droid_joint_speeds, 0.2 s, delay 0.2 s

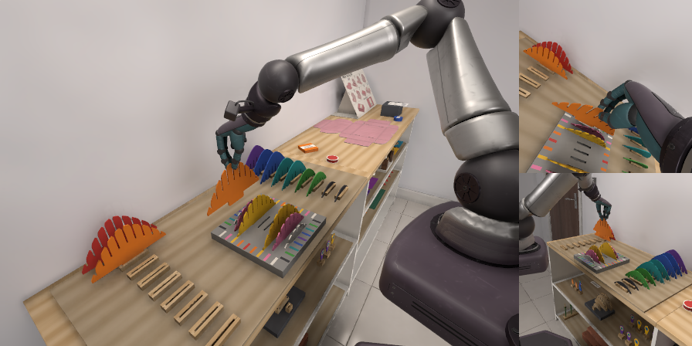R joints 35 48 89 110 -90 56 72, 514 218 246, 6 3 -100, 96 26 7, 0, tips 15 41 124, 24 54 125, 6 54 125, -10 43 56, -22 42 51. Torso joints 663. Base. Camera 14 503 524, 71 -52 -48, -61 -79 -5

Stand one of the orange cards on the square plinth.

[0.12, 0.18, -0.33, 0.32, -0.57, -0.26, 0.33, 1.00, 0.000, 0.000, 0.000, 0.000, 0.000, 0.000, 0.000, 0.000, 0.000, 0.000, 0.000, 0.000, 0.000, 0.000, 0.000, 0.003, 0.000, 0.000, 0.00]
